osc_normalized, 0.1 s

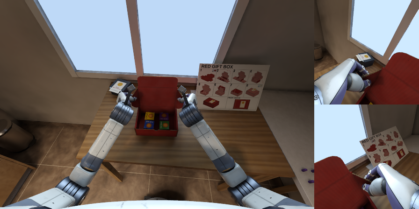R 606 -126 188, 63 43 -64, 57 -82 1, 0, tips 15 42 124, 20 55 125, 4 54 126, -12 54 121, -27 51 109. L 612 126 189, 62 -45 -64, -60 -80 0, 0, tips 14 -41 124, 20 -55 125, 4 -54 125, -12 -53 121, -28 -51 109. Base. Head 0 50. Camera 127 0 709, 64 0 -77, 0 -100 0

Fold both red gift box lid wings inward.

[-0.007, 0.015, 0.001, 0.000, 0.000, 0.000, 1.00, 0.000, -0.020, 0.000, -0.006, 0.013, 0.000, -0.001, 0.019, 0.000, 0.000, 0.006, 0.000, 0.005, 0.012, 0.000, -0.010, -0.011, 0.001, 0.000, 0.000, 0.000, 1.00, -0.007, 0.013, 0.000, -0.006, -0.013, 0.000, 0.000, -0.019, 0.000, 0.006, -0.013, 0.001, 0.000, -0.008, 0.000, 0.000, 0.000, 0.000, 0.000, 0.000]
